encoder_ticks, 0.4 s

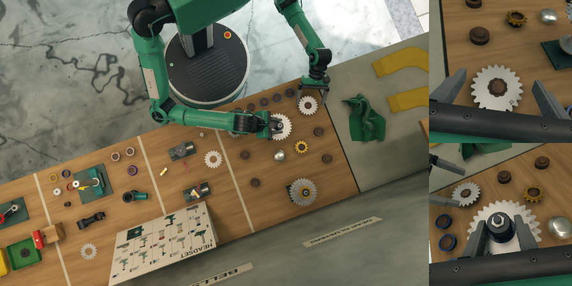R joints 37 18 -43 101 -127 64 -13, 618 42 117, 34 71 -62, 90 -44 -1, 41. L joints 4 20 -3 116 -141 66 -19, 590 237 50, 67 -42 -61, -52 -85 0, 102. Torso joints 664. Base. Camera 652 -290 1457, -8 4 -100, 48 88 0
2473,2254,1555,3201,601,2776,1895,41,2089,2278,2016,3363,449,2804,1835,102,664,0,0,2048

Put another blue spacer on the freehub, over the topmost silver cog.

2472,2254,1555,3200,601,2775,1894,54,2091,2273,2008,3338,446,2784,1824,102,664,0,0,2048
